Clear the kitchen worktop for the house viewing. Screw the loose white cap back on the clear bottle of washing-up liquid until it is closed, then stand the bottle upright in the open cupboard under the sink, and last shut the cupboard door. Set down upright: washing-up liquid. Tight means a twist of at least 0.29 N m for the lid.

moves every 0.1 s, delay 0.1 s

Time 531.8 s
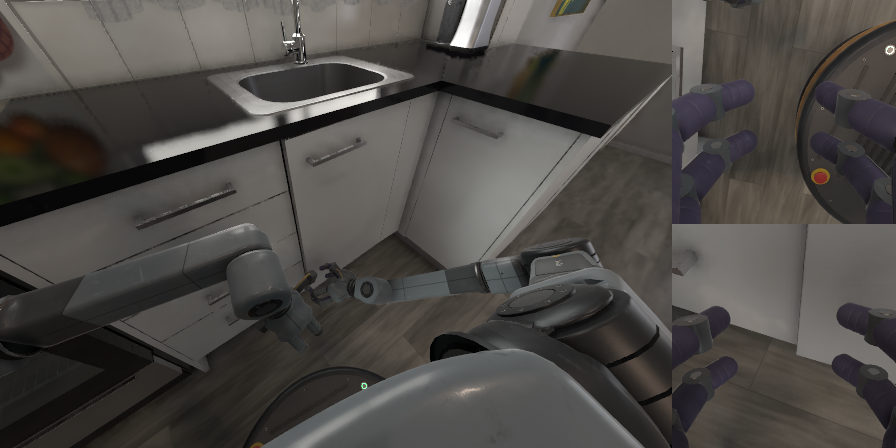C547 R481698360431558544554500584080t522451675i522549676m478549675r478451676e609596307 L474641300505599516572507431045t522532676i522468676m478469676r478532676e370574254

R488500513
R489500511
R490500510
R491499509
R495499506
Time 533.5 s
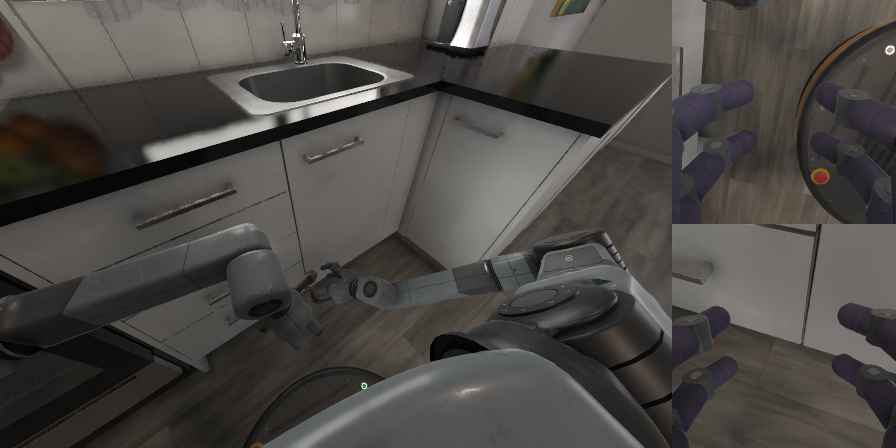C547 R484690353432558545555500583080t522451675i522550676m478549675r478451676e613589307 L474641300505599516572507431045t522532676i522468676m478469676r478532676e370574254

R505495492
hold
R500500500
hold
hold
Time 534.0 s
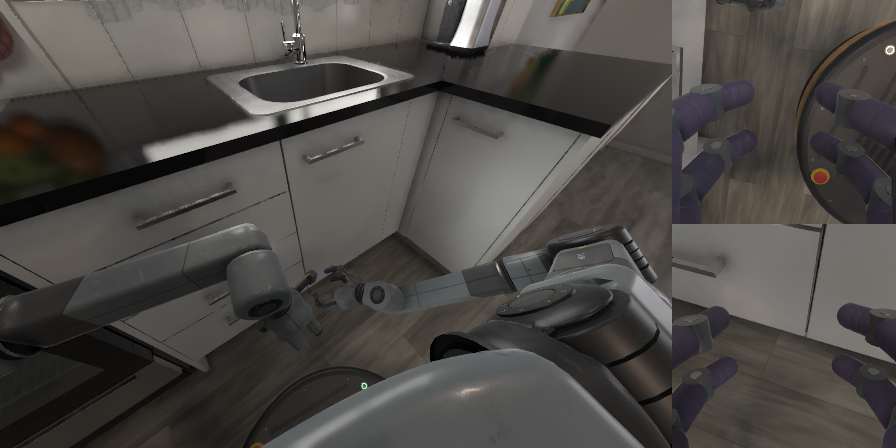C547 R487688349432558545555500583080t522451675i522550676m478549675r478451676e615586305 L474641300505599516572507431045t522532676i522468676m478469676r478532676e370574254

hold
hold
hold
hold
hold
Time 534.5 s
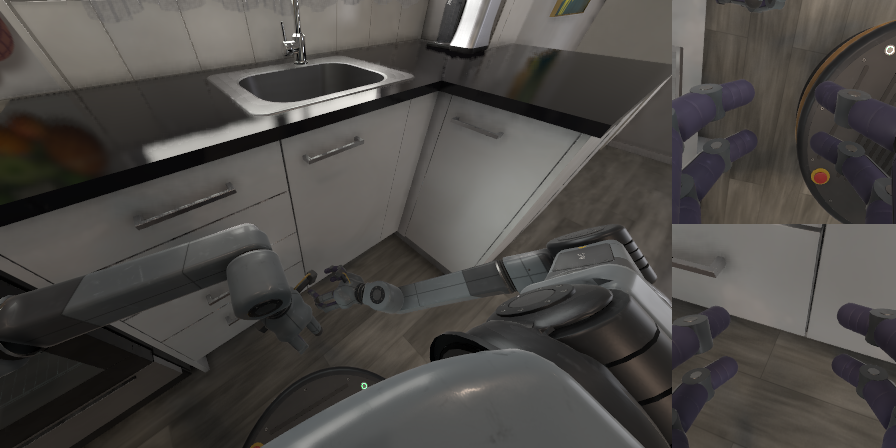C547 R487688349432558545555500583080t522451675i522550676m478549675r478451676e615586305 L474641300505599516572507431045t522532676i522468676m478469676r478532676e370574254

done
